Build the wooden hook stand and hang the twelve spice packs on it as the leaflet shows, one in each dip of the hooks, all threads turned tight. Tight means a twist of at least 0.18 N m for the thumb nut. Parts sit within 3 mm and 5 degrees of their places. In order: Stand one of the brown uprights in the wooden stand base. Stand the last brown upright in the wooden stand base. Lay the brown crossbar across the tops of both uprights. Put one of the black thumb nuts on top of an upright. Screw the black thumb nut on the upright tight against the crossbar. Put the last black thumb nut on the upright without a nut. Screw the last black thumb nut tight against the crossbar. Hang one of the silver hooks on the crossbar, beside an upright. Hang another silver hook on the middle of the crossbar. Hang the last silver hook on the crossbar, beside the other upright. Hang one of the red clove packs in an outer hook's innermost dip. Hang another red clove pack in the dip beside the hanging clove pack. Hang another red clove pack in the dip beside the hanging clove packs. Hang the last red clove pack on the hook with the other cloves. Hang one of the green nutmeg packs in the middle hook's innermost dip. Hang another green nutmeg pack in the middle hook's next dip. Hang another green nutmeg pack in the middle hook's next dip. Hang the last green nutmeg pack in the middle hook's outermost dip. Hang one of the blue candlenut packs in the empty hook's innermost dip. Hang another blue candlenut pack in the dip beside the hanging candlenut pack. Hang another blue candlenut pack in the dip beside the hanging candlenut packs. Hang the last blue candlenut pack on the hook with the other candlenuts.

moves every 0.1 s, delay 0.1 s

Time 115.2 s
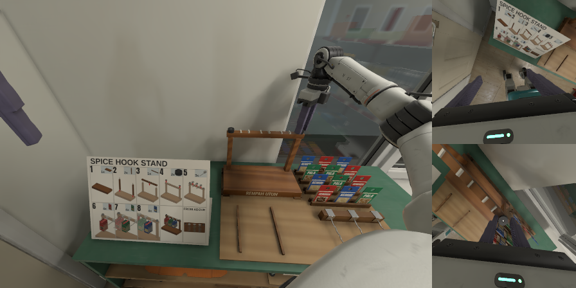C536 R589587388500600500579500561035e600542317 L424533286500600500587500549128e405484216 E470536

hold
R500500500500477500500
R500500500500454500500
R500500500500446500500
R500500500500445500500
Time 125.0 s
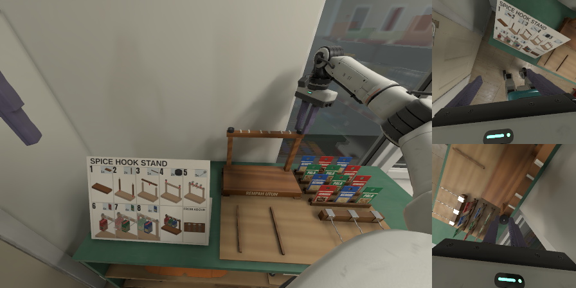C536 R589587388501600500478500598027e601541317 L424533286500600500587500549128e405484216 E470536

R499500500500554501500
R500500500500554500500
R500500500500552500510
R500500500501539500508
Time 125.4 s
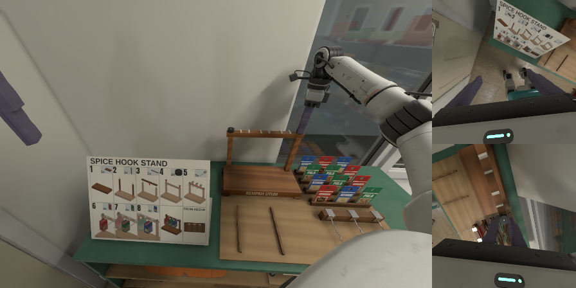C536 R589587388500600499557500582027e600542317 L424533286500600500587500549128e405484216 E470536

R500500500501519500500
R500500500500487500500
R500500500499459500500
R500500500500447500500
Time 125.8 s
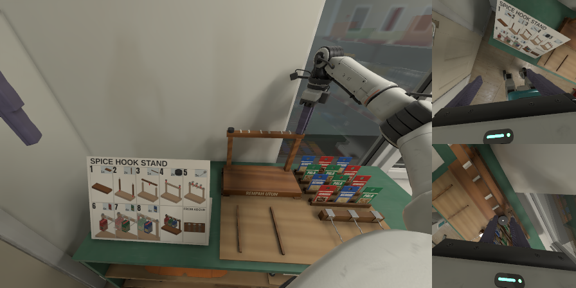C536 R589587388500600500562500578035e600542317 L424533286500600500587500549128e405484216 E470536

R500500500500446500500
R501500500500446500500
R500500500500445500500
R500500500500445500500
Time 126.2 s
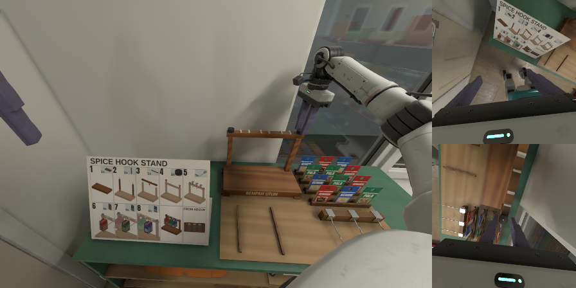C536 R589587388500600500484500599035e601542317 L424533286500600500587500549128e405484216 E470536

R500500500499445500500e499494500
R500500500499445500500
R499500500500448500480
R500500500500462500500
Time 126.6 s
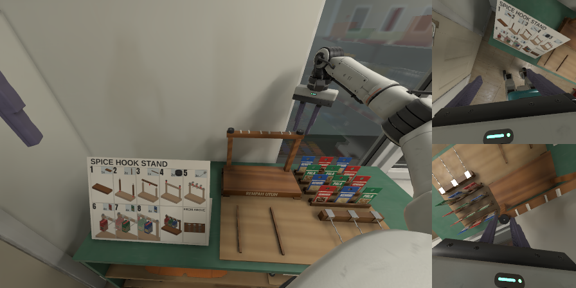C536 R589588388500600500416500555035e601541317 L424534286500600500587500549128e404484216 E470536

R500500500500481500500
R500500500500513500500
R500500500500541500500
R500500500500553500500
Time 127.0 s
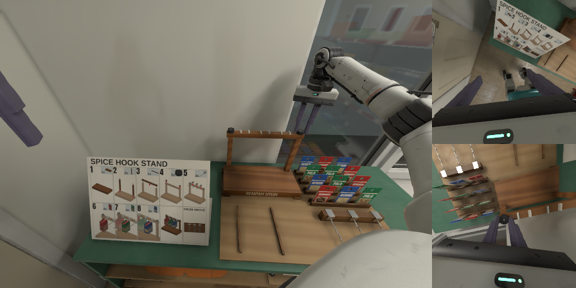C536 R589588388500600500413500550027e601541317 L424534286500600500587500549128e404484216 E470536

R500500500500555500500
R499500500500555500500
R499500500500555500500
R500500500500554500500
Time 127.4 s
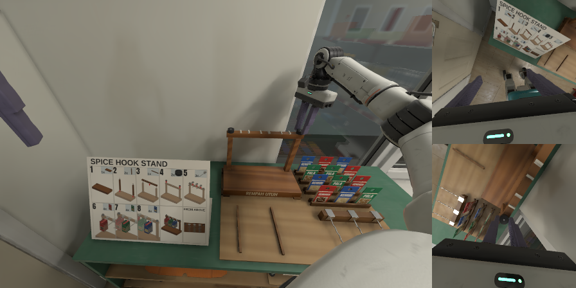C536 R589588388500600500478500598027e601541317 L424534286500600500587500549128e404484216 E470536

R500500500500554500500
R500500500501555500500
R499500500501552500510
R500500501501539501508
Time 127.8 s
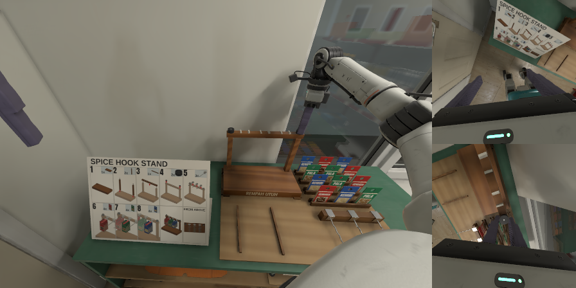C536 R589588388501600500557500582027e600542317 L424534286500600500587500549128e404484216 E470536

R500500501500519501500
R500500500500487500500
R500500500500459500500
R500500500500447500500
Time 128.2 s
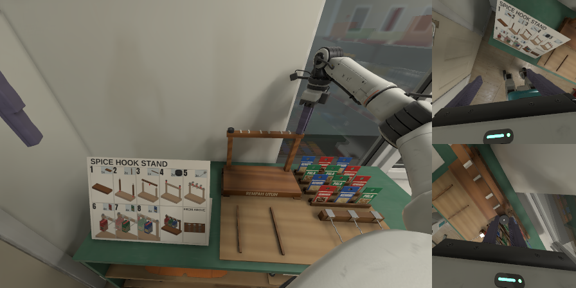C536 R589588388500600500562500578027e600542317 L424534286500600500587500549128e404484216 E470536

R500500500500446500500
R500500500500445500500
R500500500500445500500
R500500500500445500500
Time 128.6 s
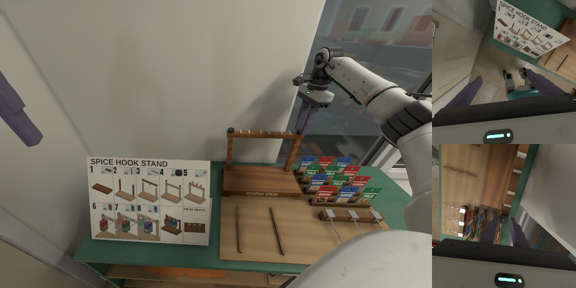C536 R589588388500600500484500599035e601542317 L424534286500600500587500549128e404484216 E470536

R500500500500445500500
R500500500500446500500
R500500500500448500480
R500500500500462500500
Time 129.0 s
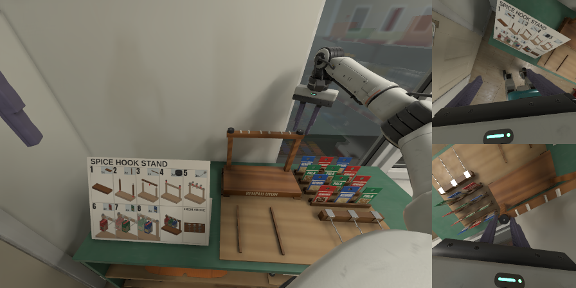C536 R589588388500600500417500555035e601542317 L424534286500600500587500549128e404484216 E470536

R500500500500481499500
R500500500500511499500
R500500500500538500500e500497500
R501500500500549500500
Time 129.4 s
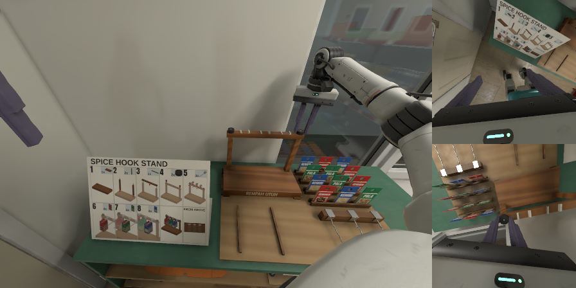C536 R589588388500600500412500548027e601542317 L424534286500600500587500549128e404484216 E470536

R500500500500551500500
R500500500500551500500
R500500500500551500500
R500500500500551500500
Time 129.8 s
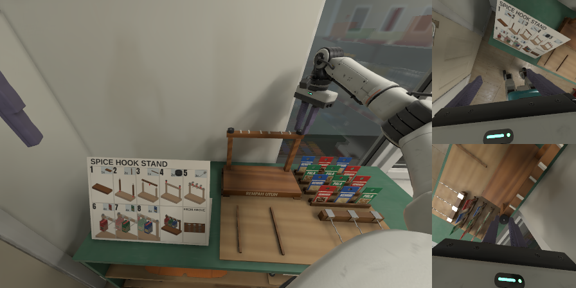C536 R589588388500600500471500596027e601542317 L424534286500600500587500549128e404484216 E470536

R499500500500551500500
R499500500500551501500
R499500500500547501500
R500500500500529500500
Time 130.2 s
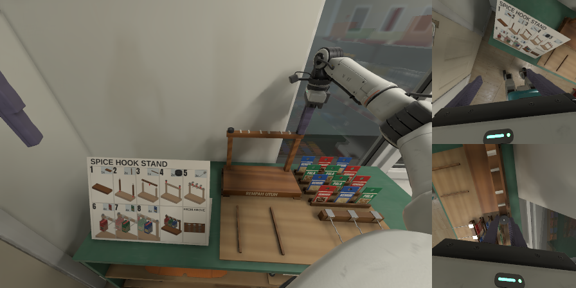C536 R589588388500600500537500593027e600542317 L424534286500600500587500549128e404484216 E470536

R500500501500510500500
hold
hold
R499500500500509500500
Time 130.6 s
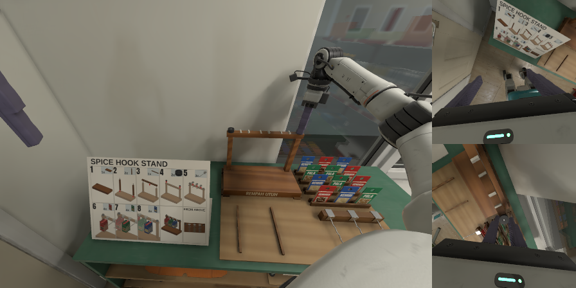C536 R589588388500600500559500580027e600542317 L424534286500600500587500549128e404484216 E470536

R499500500500517500510
R500500501500518500508
R500500501500512500500
R500500500501487501500
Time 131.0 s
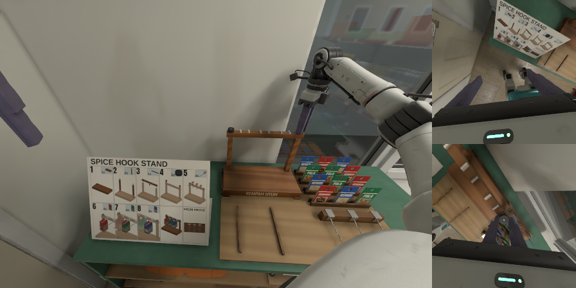C536 R589588388501600499573500568027e600542318 L424534286500600500587500549128e404484216 E470536

R500500500500460501500
R501500500500448500500
R500500500500445500500
R500500500500445500500
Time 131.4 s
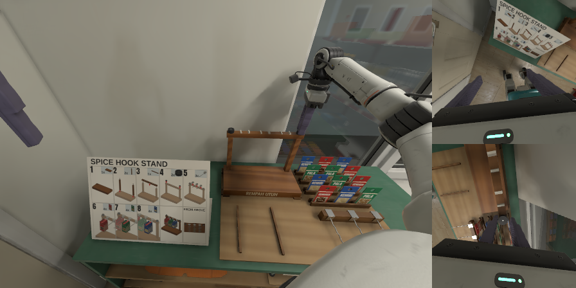C536 R589588388500600500536500593035e600542317 L424534286500600500587500549128e404484216 E470536

R500500500500446500500
R500500500500446500500
R500500499500445499500
R500500499500445499500
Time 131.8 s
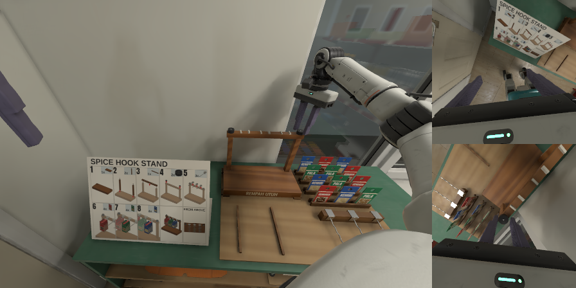C536 R589588388500600500446500584035e600542317 L424534286500600500587500549128e404484216 E470536

R500500500499448500480
R500500500499462500500
R500500500500480500500
R500500500500507500500e501496498
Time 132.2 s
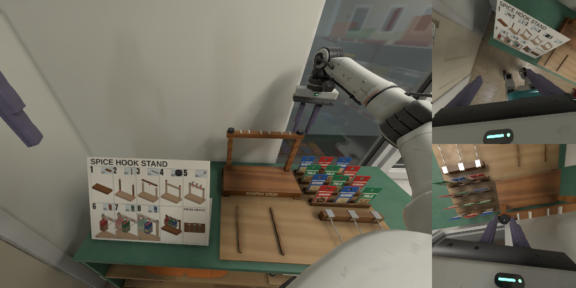C536 R589588388500600500406500533035e600542317 L424534286500600500587500549128e404484216 E470536

R500500500500530500500
R500500500500540500500
R500500500500539500500
R500500501500524500500
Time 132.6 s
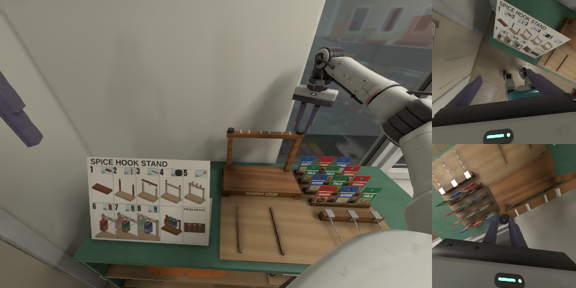C536 R589588388500600500428500569027e601541317 L424534286500600500587500549128e404484216 E470536

R500500501500509500500
hold
hold
R499500500501501500510
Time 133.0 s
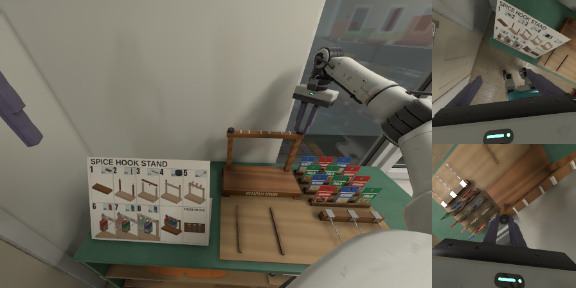C536 R589588388500600499438500578026e600541317 L424534286500600500587500549128e404484216 E470536

R499500500501501500509
hold
hold
hold
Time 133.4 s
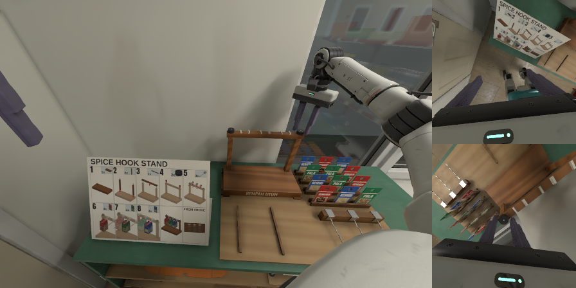C536 R589588388500600500438500578036e601541317 L424534286500600500587500549128e404484216 E470536

R501500500
hold
hold
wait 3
R500494500
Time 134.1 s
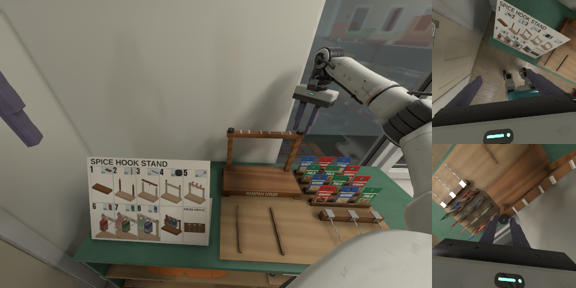C536 R589588388500600500438500579035e601541317 L424534286500600500587500549128e404484216 E470536

R500487499500500500509
R502483494500501500500
R505484486499503500500
R509491473500506500500
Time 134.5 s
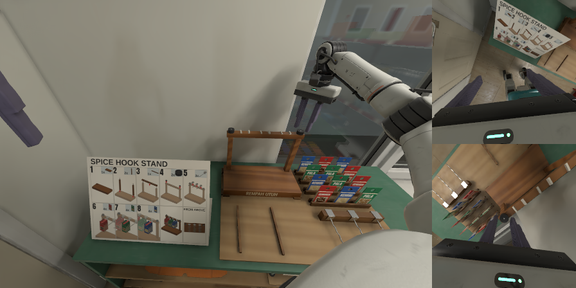C536 R589583387500600500439500579041e601540317 L424534286500600500587500549128e404484216 E470536

R513498461500509500500
R517502453499511500500
R517504449499512501500
R516506448499512501500
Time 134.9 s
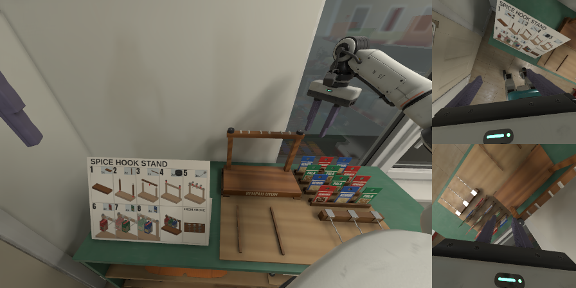C536 R594581374501600501447500585044e614542304 L424534286500600500587500549128e404484216 E470536

R517510449499512501500e529504453
R516519453499513501500e524505453
R513529459499514501500e519505455
R510540467499514501500
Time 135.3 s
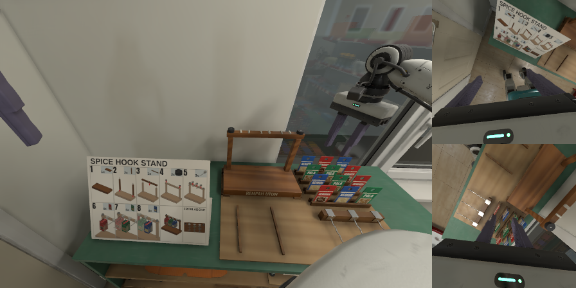C536 R601584352501600501464499593044e627543283 L424533286500600500587500549128e405484216 E470536

R508547475499513501500
R507550481499512500500
R506550484499511500500e504501481
R505551484500511501500e503503485
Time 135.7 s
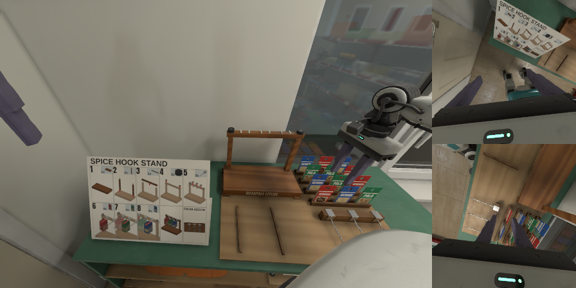C536 R605605338501600500486500599044e631543268 L424533286500600500587500549128e405484216 E470536

R505550485500511501500e502501488
R504546487500510500500e502500493
R503541490500507500500
R501530495501504500500
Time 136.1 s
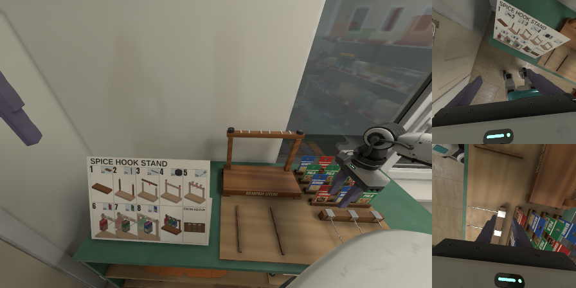C536 R607625332500600499500501600044e631544263 L424533286500600500587500549128e405484216 E470536

R501519498
R500508500
R500502500
hold
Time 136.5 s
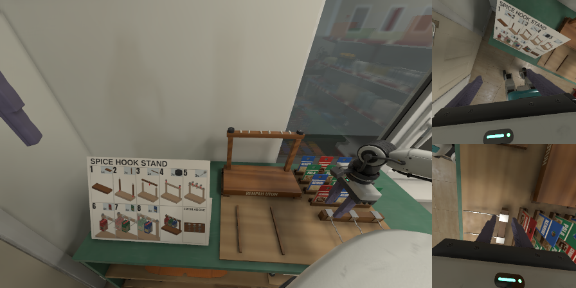C536 R608637330500600500506500600044e631544264 L424533286500600500587500549128e404484216 E470536

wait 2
R500503500
R501507500
R502512500
R501516500
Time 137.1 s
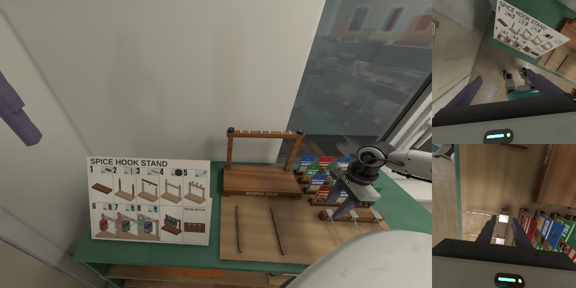C536 R608638330500600500506500600044e631543264 L424533286500600500587500549128e405484216 E470536

R500513500
R500508500
R500504500500500500500
hold
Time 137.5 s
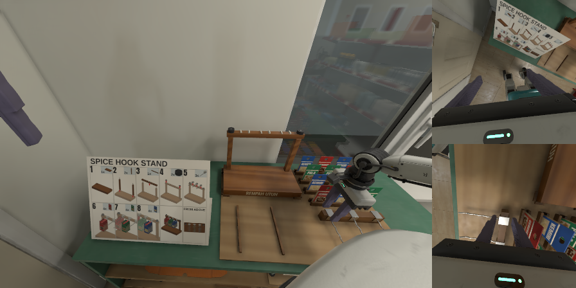C536 R608644330500600500506500600044e631544266 L424533286500600500587500549128e405484216 E470536

hold
R501500500500500500474
Re501503498
hold
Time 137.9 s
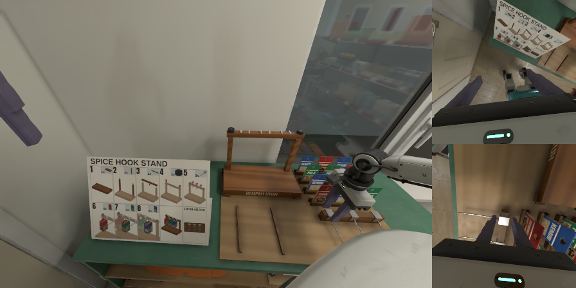C536 R608644330500600500506500600044e631544267 L424533286500600500587500549128e405484216 E470536

hold
R499500500
hold
hold
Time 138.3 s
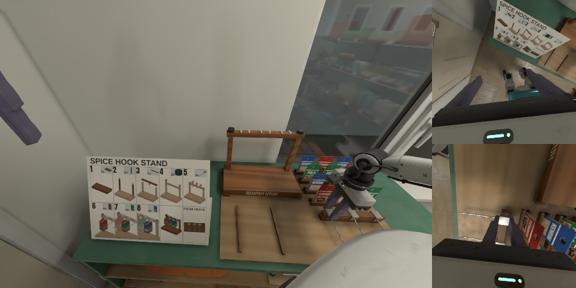C536 R608644330500600500506500600028e631544266 L424533286500600500587500549128e405484216 E470536

hold
R500494500
R500485500
R500472501
R498461502e501500490
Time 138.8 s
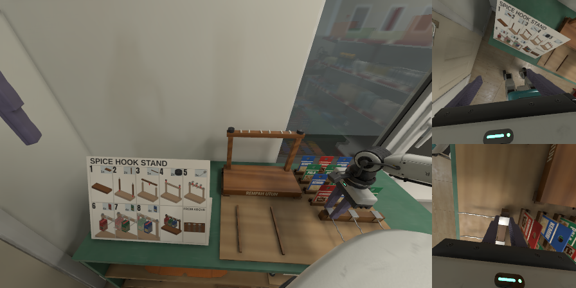C536 R608642330500600500506500600028e631544265 L424533286500600500587500549128e405484216 E470536

R493454505e501502496
R486451510e500501506
R480454516e498501518
R474458521
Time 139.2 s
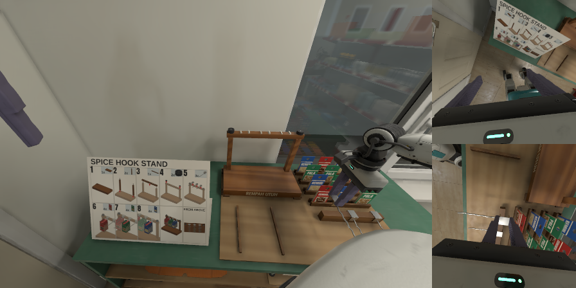C536 R606625332500600500506500600028e631544263 L424534286500600500587500549128e404484216 E470536

R469463524
R466467526
R464468528
R464469528
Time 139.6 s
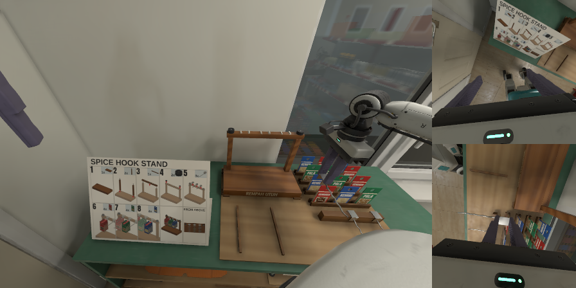C536 R594607341500600500506500600028e628544277 L424534286500600500587500549128e404484216 E470536

R464470528
R464471528
R463475529
R461479530
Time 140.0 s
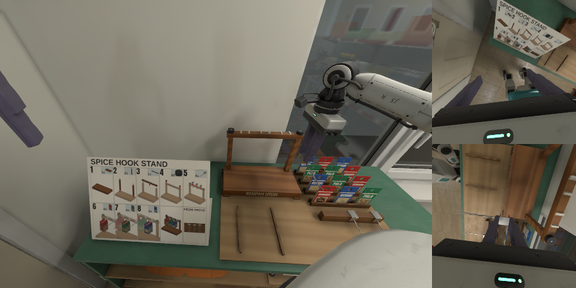C536 R577592355500600499506501600028e620543297 L424534286500600500587500549128e404484216 E470536

R459483532
R458487533
R458491533
R458494533e457491528
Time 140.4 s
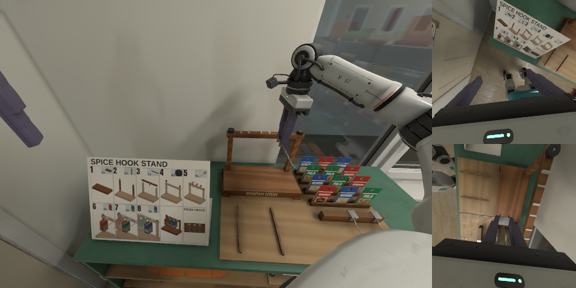C536 R559584369500600499506501600028e604541315 L424534286500600500587500549128e404484216 E470536

R458495533
R459494533
R463495530
R471498524
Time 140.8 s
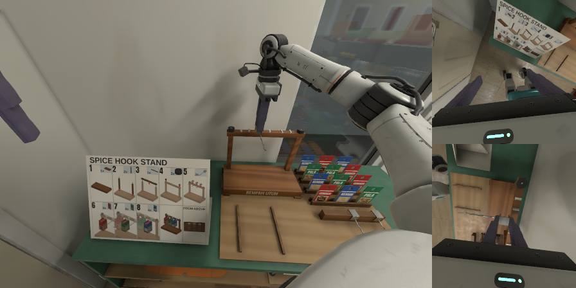C536 R541580384500600499506501600028e583535327 L424532286500600500587500549128e405483216 E470536

R482503516
R492507508
R498506503
R500503501
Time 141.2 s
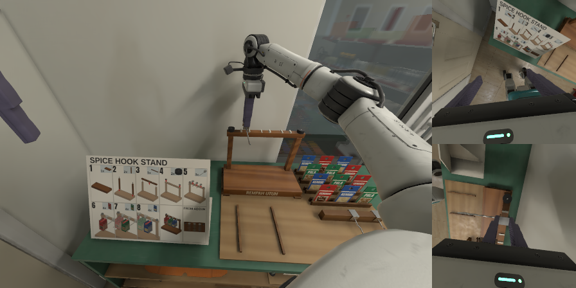C536 R532580391500600499506501600028e570534330 L424532286500600500587500549128e405483216 E470536

hold
hold
hold
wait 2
R501504500
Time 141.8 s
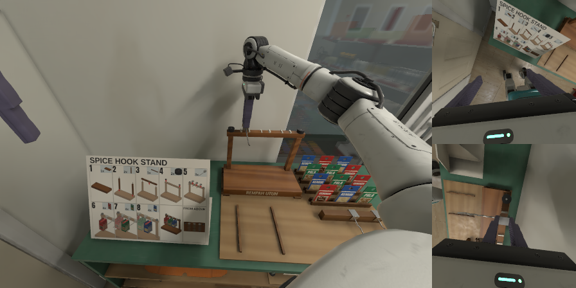C536 R531581391500600500506500600028e570534330 L424532286500600500587500549128e405483216 E470536

R501509499
R501513499
R500515500
R500515500
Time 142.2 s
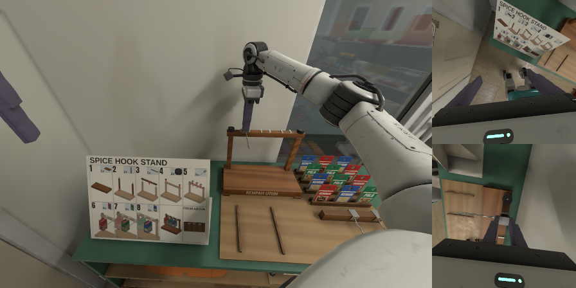C536 R532585391500600500506500600028e572536330 L424532286500600500587500549128e405483216 E470536

R500513500
R500507500
hold
hold
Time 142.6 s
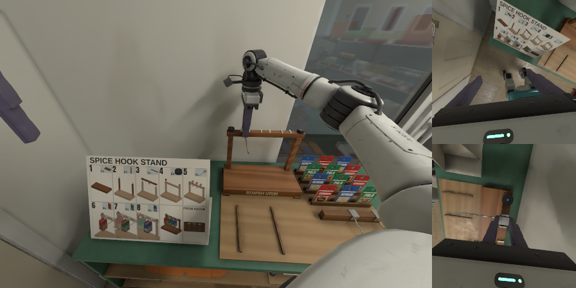C536 R532590391500600500506500600028e573538330 L424532286500600500587500549128e405483216 E470536

R500500500500500500516
hold
hold
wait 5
R500494500
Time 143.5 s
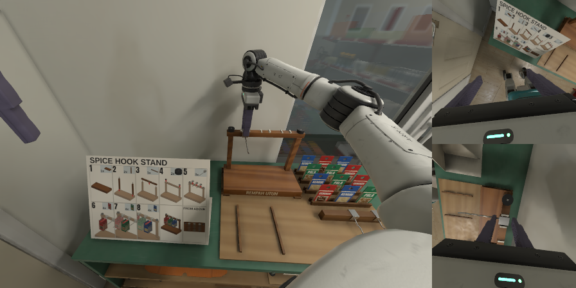C536 R532590391500600500506500600044e573538330 L424532286500600500587500549128e405483216 E470536

R500487500
R503480498
R508476495
R521481487
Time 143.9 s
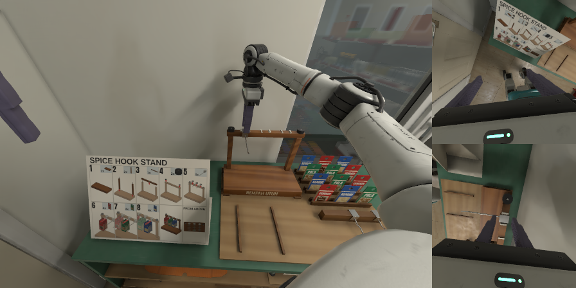C536 R532585391500600500506500600044e573536330 L424532286500600500587500549128e405483216 E470536

R533488480
R541491475
R544491472
R545491472
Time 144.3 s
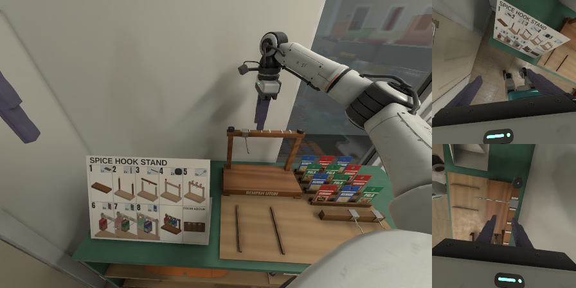C536 R545578383500600501506499600044e587535325 L424532286500600500587500549128e405483216 E470536

R545491472
R545492471
R546494471
R545501472
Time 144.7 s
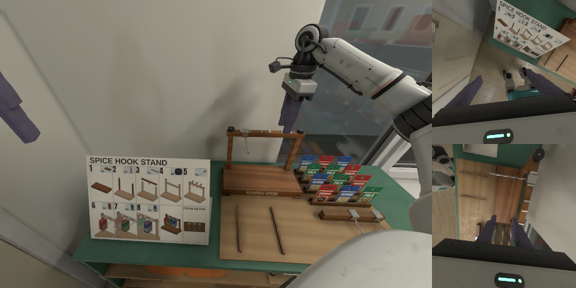C536 R565574370500600501506499600044e605538314 L424532286500600500587500549128e405483216 E470536

R544509472
R542518474
R539526476
R535533478e522513463 Le500500500
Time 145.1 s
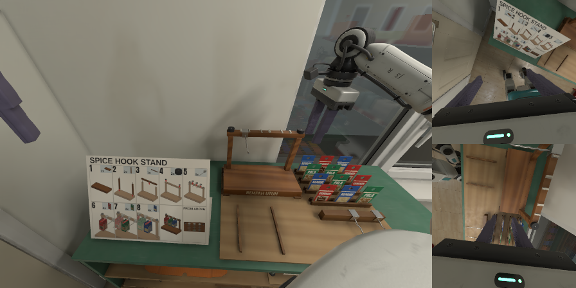C536 R582576359500600501506499600044e618542298 L424532286500600500587500549128e405483216 E470536

R533537479e518515464
R532538480
R532538480
R531538480
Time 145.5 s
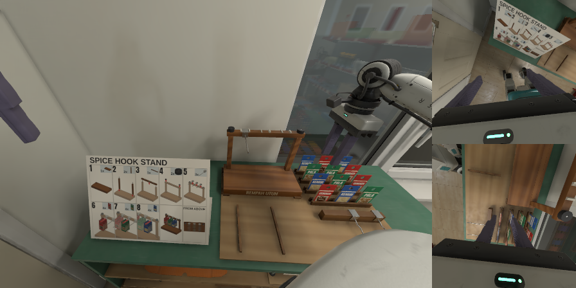C536 R599594348500600500505500600044e627547281 L424532286500600500587500549128e405483216 E470536

R532538480
R532538480e506507468
R532538480e504508471
R531537481e502507475
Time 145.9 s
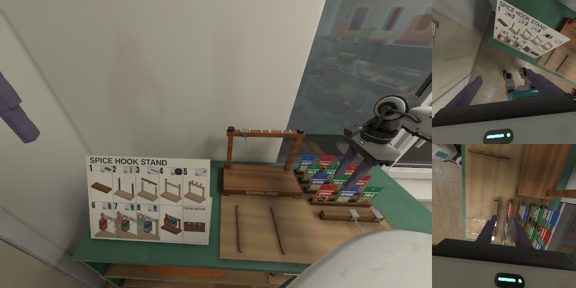C536 R613611339500600500505500600044e631550266 L424532286500600500587500549128e405483216 E470536

R531537480e501506478
R527537483e501503481
R521534487e500505489
R512525493
